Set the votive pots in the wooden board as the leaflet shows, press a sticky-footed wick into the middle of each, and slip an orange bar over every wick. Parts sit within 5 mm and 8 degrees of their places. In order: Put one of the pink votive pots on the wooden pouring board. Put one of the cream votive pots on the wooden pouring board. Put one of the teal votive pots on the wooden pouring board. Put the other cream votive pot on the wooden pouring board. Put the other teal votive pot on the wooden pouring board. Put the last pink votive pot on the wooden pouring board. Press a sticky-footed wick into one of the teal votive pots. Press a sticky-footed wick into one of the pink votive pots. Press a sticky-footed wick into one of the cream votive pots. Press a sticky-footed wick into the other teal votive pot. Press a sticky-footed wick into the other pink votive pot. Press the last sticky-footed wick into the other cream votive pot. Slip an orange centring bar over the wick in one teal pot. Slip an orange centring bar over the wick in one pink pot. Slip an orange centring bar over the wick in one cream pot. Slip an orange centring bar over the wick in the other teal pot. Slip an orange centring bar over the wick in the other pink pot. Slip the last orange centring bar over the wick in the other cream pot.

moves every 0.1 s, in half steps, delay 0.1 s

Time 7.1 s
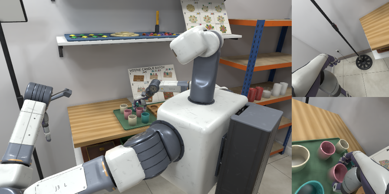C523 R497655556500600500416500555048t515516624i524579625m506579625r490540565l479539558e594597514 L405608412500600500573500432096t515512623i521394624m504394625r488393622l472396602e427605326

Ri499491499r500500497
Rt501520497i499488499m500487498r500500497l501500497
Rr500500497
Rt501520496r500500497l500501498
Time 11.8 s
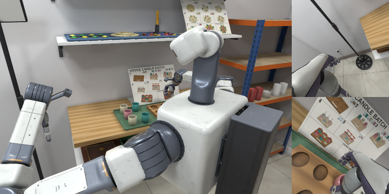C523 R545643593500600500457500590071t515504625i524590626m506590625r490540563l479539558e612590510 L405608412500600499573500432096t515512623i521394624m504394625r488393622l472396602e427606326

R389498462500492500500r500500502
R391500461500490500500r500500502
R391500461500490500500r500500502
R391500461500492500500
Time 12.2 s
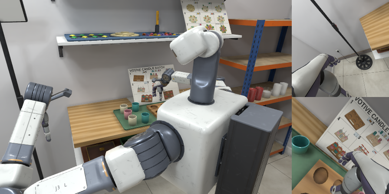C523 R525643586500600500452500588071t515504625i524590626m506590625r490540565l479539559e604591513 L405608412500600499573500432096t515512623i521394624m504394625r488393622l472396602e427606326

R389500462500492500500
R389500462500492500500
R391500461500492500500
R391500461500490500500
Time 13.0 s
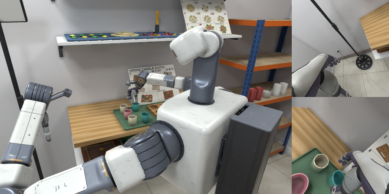C523 R478643570500600500441500581071t515504625i524590626m506590625r490540566l479539559e568593514 L405608412500600499573500432096t515512623i521394624m504394625r488393622l472396602e427606326

R433514476500496500500
R455516485501498502500
R474516491
R491512497
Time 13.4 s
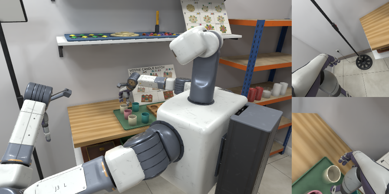C523 R468646567500600500439500580071t515504625i524590626m506590625r490540566l479539559e558595511 L404609412500600499573500432096t515512623i521394624m504394625r488393622l472396602e427606326

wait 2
R499500498
hold
R500512500t500511500i500489500m500488500
R498532501
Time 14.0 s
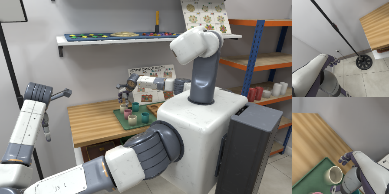C523 R467647566500600500440500580071t515504625i524590626m506590625r490540566l479539559e558595511 L405608412500600500573500432096t515512623i521394624m504394625r488393622l472396602e427606326

R498544501t500510500i500490500m500488500
R498536501t500509500i500495500
R500520500t500497500i500495500m501500500
R500510500t500502499i500498499m500498499
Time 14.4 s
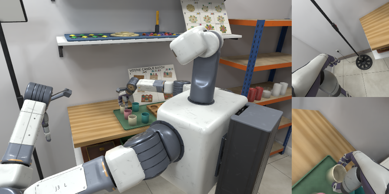C523 R467654567500600500439500580049t515514625i524578626m506578626r490540566l479539559e556598510 L405608412500600500573500432096t515512623i521394624m504394625r488393622l472396602e427606326

Rt501511498i499494499m500493498r500501498l500500498
Rt502521497i499492499m500490498r500500497
Rt502521497i499491499m500490498r500500497l501500497
Rt502523496i499489498m500488497r500500497
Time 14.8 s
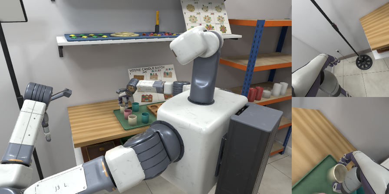C523 R467655567500600500439500580047t515514624i524576625m506576625r490540564l478539558e556598510 L405608412500600500573500432096t515512623i521394624m504394625r488393622l472396602e427606326

Rr500500497l501501498
R500498500r500500497l500501498
R500482500r500500497l500500498
R500464500l500500498
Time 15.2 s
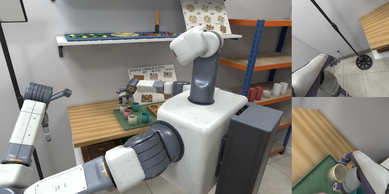C523 R467655566500600500440500580046t515514624i524575625m506576625r490540560l479540555e557598510 L405609412500600500573500432096t515512623i521394624m504394625r488393622l472396602e427606326

R500440500r500501497l500501498
R506428501499502498500
R526426509497504499500
R554438519498506501500r499501499l500501498
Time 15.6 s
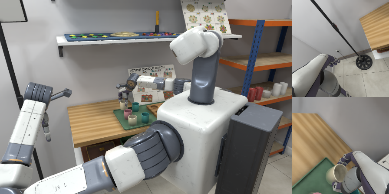C523 R468642567500600500440500580046t515514624i524575625m506576625r490541557l479541552e559592512 L405608412500600500573500432096t515512623i521394624m504394625r488393622l472396602e427606326

R583460528500506500500
R598478532500504500500
R603492533500504500500r500501499
R603498533500504500500
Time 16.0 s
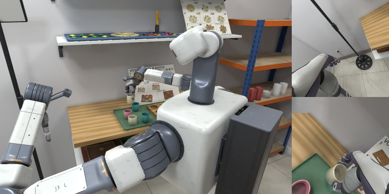C523 R485635572500600500443500582046t515514624i524575625m506576625r490542556l478542551e576590515 L405608412500600500573500432096t515512623i521394624m504394625r488393622l472396602e427606326

R602500532500504500500
R603502533499504498500
R603506533499504498500
R603508533500504500500
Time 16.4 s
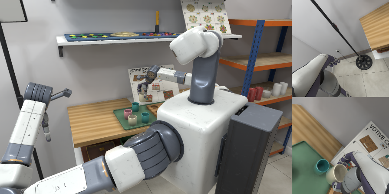C523 R506635579500600500446500584046t515514624i524575625m506576625r490542556l478542551e592590515 L405608412500600500573500432096t515512623i521394624m504394625r488393622l472396602e427606326

R603512533498506501500
R600518533
R595524532500504500500
R587530528500504500500
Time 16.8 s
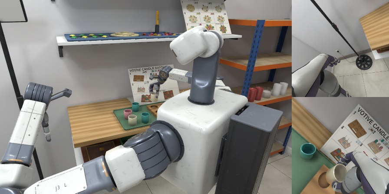C523 R527638585500600500448500586046t515514624i524575625m506576625r490542556l478542551e606590512 L405608412500600500573500432096t515512623i521394624m504394625r488393622l472396602e427606326

R571534522500504500500
R553534517
R531530510
R516526506499502498500
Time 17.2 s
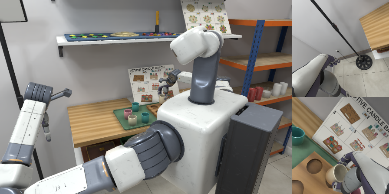C523 R540645590500600500450500587046t515514624i524575625m506576625r490542556l478542551e612591510 L405608412500600500573500432096t515512623i521394624m504394625r488393622l472396602e427606326

R504514502
R500506500
hold
hold
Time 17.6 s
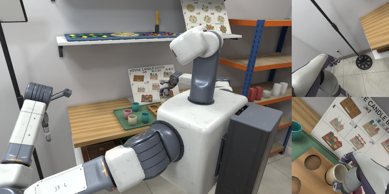C523 R542648590500600499451501587046t515514624i524575625m506576625r490542556l478542551e611592511 L405609412500600500573500432096t515512623i521394624m504394625r488393622l472396602e427606326

R502502499503500501500
R502504496
R502514496503500501500
R500522500
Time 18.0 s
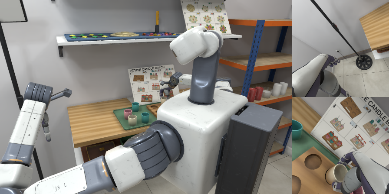C523 R542649590500600501451499587046t515514624i524575625m506576625r490542556l478542551e612592510 L405608412500600500573500432096t515512623i521394624m504394625r488393622l472396602e427606326

R498522501
R498516501
hold
hold
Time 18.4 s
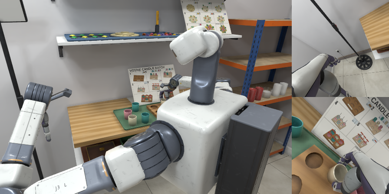C523 R542653590500600501451499587046t515514624i524575625m506576625r490542556l478542551e612593510 L405609412500600500573500432096t515512623i521394624m504394625r488393622l472396602e427606326

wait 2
Rt500517497i499492499m500491498
R500498500t500506500i500497500m500497500
R502496499t500499500i500501500m500501500
R500492500t500497500i500503500m500503500
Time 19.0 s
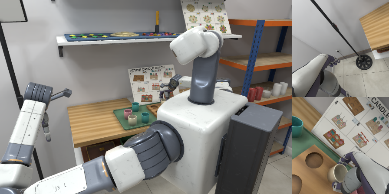C523 R542652590500600501451499587049t515513624i525576625m506577626r490542556l478542551e612593510 L405609412500600500573500432096t515512623i521394624m504394625r488393622l472396602e427606326

R500478500t500496500i500505500m500505500
R493466497t500489500i499513500m500513500r500500503l500498504
R473462492t500492500i499511500m500510500r500499504l500499503
R447468486t500496500r500498507l501498506
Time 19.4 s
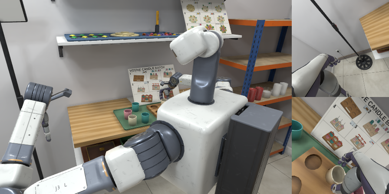C523 R540647589500600501451499587069t515504625i524588626m506588626r490542558l478541553e612591510 L405608412500600500573500432096t515512623i521394624m504394625r488393622l472396602e427606326

R422478478499498498500i500501500r500499504l500499503
R408484476r500500504l500500503e444494517
R401490473r500500502l500500502e435500515
R401494473r500500502e430504514
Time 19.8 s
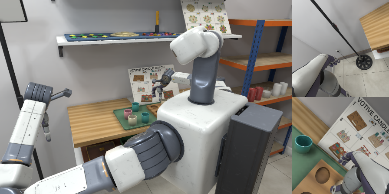C523 R522643585500600501450500587070t515504625i524589626m506589625r490541564l478540557e601591514 L405609412500600499573500432096t515512623i521394624m504394625r488393622l472396602e427605326

R400500472r500500502e429506510
R401502473l501500501e424506509
R403502475498498501500r500499501e427502504
R411506476e428504501
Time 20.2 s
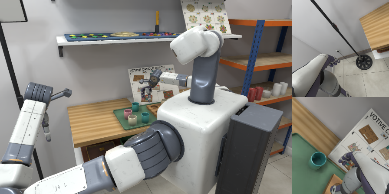C523 R502643579500600500450500586070t515504625i524589626m506589625r490541566l479540559e586592515 L405609412500600499573500432096t515512623i521394624m504394625r488393622l472396602e427606326

R426510481l500499501
R440514483
R460516488
R477514494
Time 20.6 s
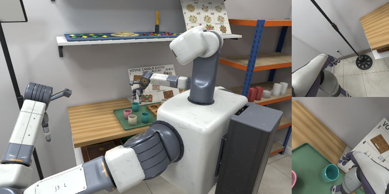C523 R490645576500600500449500586070t515504625i524589626m506589625r490540566l479539560e576593515 L405608412500600499573500432096t515512623i521394624m504394625r488393622l472396602e427606326

R491510497
R497504499
hold
R500500500
hold
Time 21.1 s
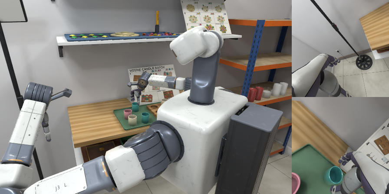C523 R488647576500600500449500586070t515504625i524589626m506589625r490540566l479539560e574594515 L405608412500600500573500432096t515512623i521394624m504394625r488393622l472396602e427606326

R500512500t500511500i500489500m500488500
R501534502
R499544503t500511500i500489500m500488500
R498536501t500508500
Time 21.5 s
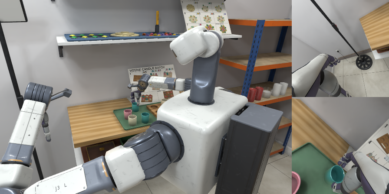C523 R488651576500600500449500586051t515513625i524579626m506579626r490540566l479539560e573595515 L405608412500600500573500432096t515512623i521394624m504394625r488393622l472396602e427606326

R500522500t500499500i500499500m500499500
Rt501508499i499497499m500497499r500500499l500501499
Rt502516498i499493499m500493498r500500497l501500497
Rt502521496i499490498m500490497l501501497
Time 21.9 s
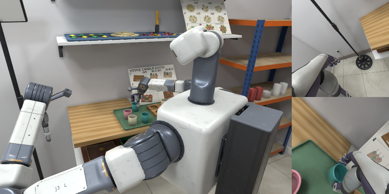C523 R488655576500600500449500586048t515514625i524578625m506577625r490540565l479539558e573597514 L405608412500600500573500432096t515512623i521394624m504394625r488393622l472396602e427606326

Rr500500497
Rt502522496i499487498m500488497r500500497l501500497
Rl500500498
R500498500r500500497l500500498
R506486501r500500497l500500498
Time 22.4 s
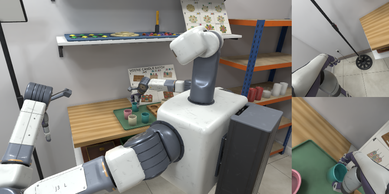C523 R488655576500600500449500586046t515515624i524577625m506576625r490540561l479539555e573597514 L405608412500600500573500432096t515512623i521394624m504394625r488393622l472396602e427606326

R514472503
R533458506r500501498l500501498
R552456508
R575464514
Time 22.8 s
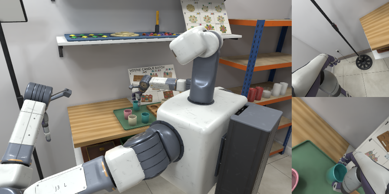C523 R493649577500600500450500586046t515515624i524577625m506576625r490540558l479540552e579594515 L404609412500600500573500432096t515512623i521394624m504394625r488393622l472396602e427606326

R590474514r499501499l500501499
R595484515
R590496514
R577506513r500502499
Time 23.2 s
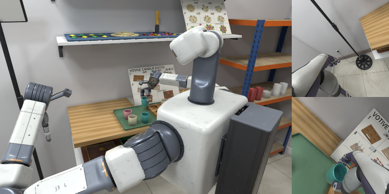C523 R508644579500600500450500586046t515515624i524576625m506576625r490541557l478541551e592592515 L405608412500600500573500432096t515512623i521394624m504394625r488393622l472396602e427606326

R560512510
R539516507
R522518504
R508512502
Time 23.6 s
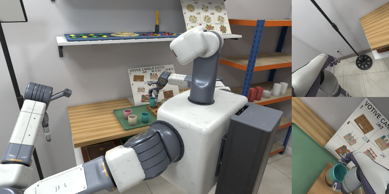C523 R522647581500600500449500586046t515515624i524576625m506576625r490543556l478541551e603592513 L405608412500600500573500432096t515512623i521394624m504394625r488393622l472396602e427606326

hold
hold
R500512500
R502524499
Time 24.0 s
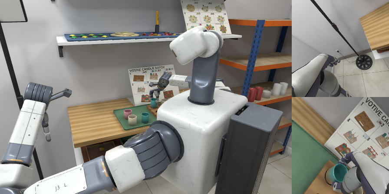C523 R522648581500600500449500586046t515515624i524576625m506576625r490543556l478541551e603592513 L405608412500600500573500432096t515512623i521394624m504394625r488393622l472396602e427606326

R502526499
R500518500
hold
R500502500501500502500
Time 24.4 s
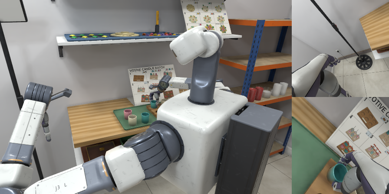C523 R522653581500600500449500586046t515515624i524576625m506576625r490543556l478541551e603594513 L405608412500600500573500432096t515512623i521394624m504394625r488393622l472396602e427606326

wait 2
Rt501517497i499491499m500492498
R500498500t500506500i500497500m500497500
R500496500t500499500i500501500m500501500
R500492500t500497500i500503500m500503500
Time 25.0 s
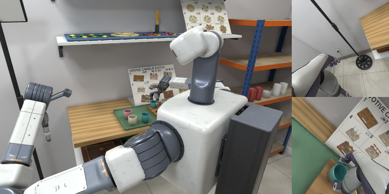C523 R522653581499600500449499586048t515514625i524577625m506576625r490543556l478541551e603594513 L405609412500600500573500432096t515512623i521394624m504394625r488393622l472396602e427606326

R499478498t500496500i500505500m500505500
R497464495500498500500t500489500i500512500m500513500r500499502l500499501
R485458479500492500500t500492500i499510500m500510500r500498506l501498505
R473460458500486500500i499506500r500499504l500499504
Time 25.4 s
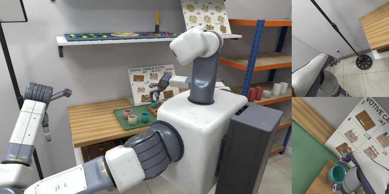C523 R522649581499600500449499586060t515508625i524583626m506583626r490543556l478541551e603593513 L405608412500600500573500432096t515512623i521394624m504394625r488393622l472396602e427606326

R456464436500484500500r500499503l500499503
R447472423499484498500t500501500r500500502l500500502
R441482414499482498500
R442490412500484500500r500500502l501500502
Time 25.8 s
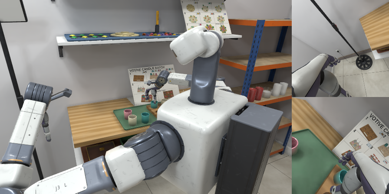C523 R513641567500600500439499580070t515504624i524589626m506589625r490541562l478539556e603591513 L405608412500600500573500432096t515512623i521394624m504394625r488393622l472396602e427606326

R442494412500484500500r500500502
R442498412499484498500r500500502l500500502
R440502413497482499500r500500502l500500502
R441506414498484501500e467500505
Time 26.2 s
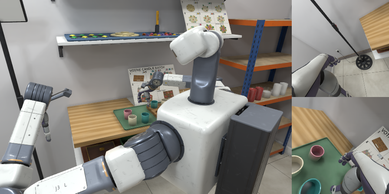C523 R501640549500600500431500572070t515504625i524589626m506589625r490541564l478539559e598592514 L405608412500600499573500432096t515512623i521394624m504394625r488393622l472396602e427606326

R443512418500484500500r500499501
R449514423500484500500
R457520435500486500500
R468522449500490500500
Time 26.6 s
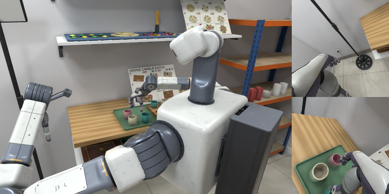C523 R489642533500600500423500563070t515504625i524589626m506589625r490540566l478539560e591593515 L405609412500600500573500432096t515512623i521394624m504394625r488393622l472396602e427605326

R478522469
R488520482
R494514492
hold
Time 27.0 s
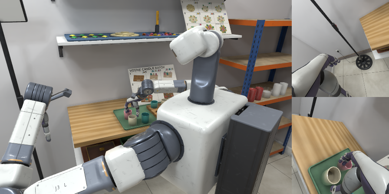C523 R485646527500600500421500561070t515504625i524589626m506589625r490540566l478539560e588595515 L405608412500600499573500432096t515512623i521394624m504394625r488393622l472396602e427605326

hold
hold
R501522502t500511500i500489500m500488500
R501542502
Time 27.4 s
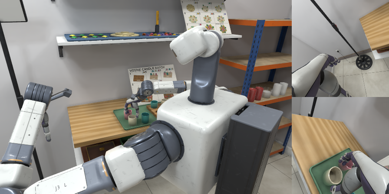C523 R485648527500600500421500561065t515507625i524587626m506587626r490540566l478539560e588596515 L405608412500600500573500432096t515512623i521394624m504394625r488393622l472396602e427605326

R502544499t500511500i500490500m500488500
R500528500t500498500i500495500
R500514500t500498500i500499500m500499500
Rt501507499i500497499m500497499r500500499l501500499
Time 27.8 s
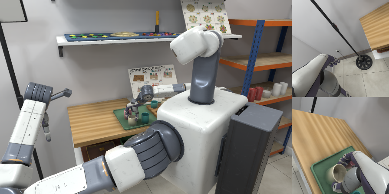C523 R485655527500600500421500561051t515511625i524578626m506577626r490540566l478539560e588598514 L405608412500600500573500432096t515512623i521394624m504394625r488393622l472396602e427605326

Rt501517498i499493499m500493498r500500497l501500497
Rt501522496i499490498m500490497
Rr500500497l501500497
Rt501522496i499487498m500488497r500500497l500500498
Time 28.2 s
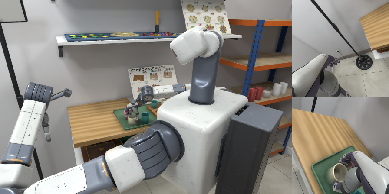C523 R485655526500600500421500561047t515515624i523577625m506576625r490540563l479539557e588598514 L405608412500600500573500432096t515512623i521394624m504394625r488393622l472396602e427605326

Rl500500498
R500490500r500500497l500500498
R500470500i499488498l500501498
R498446501498506501500r500501497l500501498
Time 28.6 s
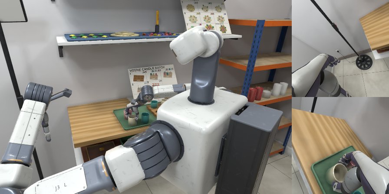C523 R485653527500600500421500561046t515514624i524576625m506575625r490540559l479540554e588598514 L405609412500600499573500432096t515512623i521394624m504394625r488393622l472396602e427605326

R500426500498512501500
R517422510500516500500t502522496l500501498
R548434530500516500500r500501499
R578456550499516498500
